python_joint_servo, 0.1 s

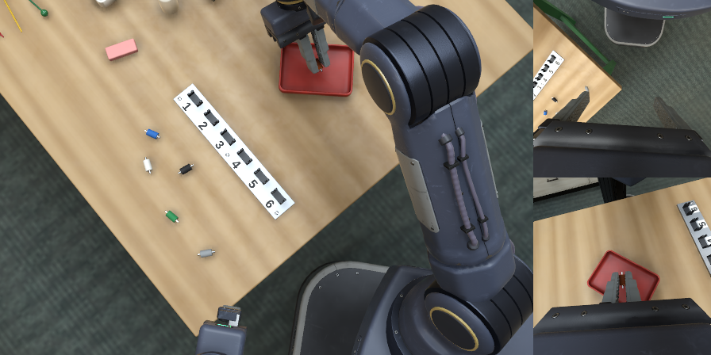R joints 38 37 -19 68 -2 95 -1, 310 -526 844, -37 44 -82, 77 64 0, 10. L joints -49 33 -2 84 -13 78 52, 370 -75 999, 0 0 -100, 0 100 0, 110. Torso joints 421. Camera 335 -205 1713, 3 -14 -99, -99 -16 0
right.servo_j([0.657, 0.647, -0.338, 1.189, -0.027, 1.664, -0.014])
right.gripper.move(0.010)
left.servo_j([-0.860, 0.576, -0.030, 1.467, -0.221, 1.368, 0.907])
left.gripper.move(0.110)
torso.move(0.421)

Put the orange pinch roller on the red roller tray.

right.servo_j([0.662, 0.658, -0.337, 1.194, -0.026, 1.648, -0.016])
right.gripper.move(0.009)
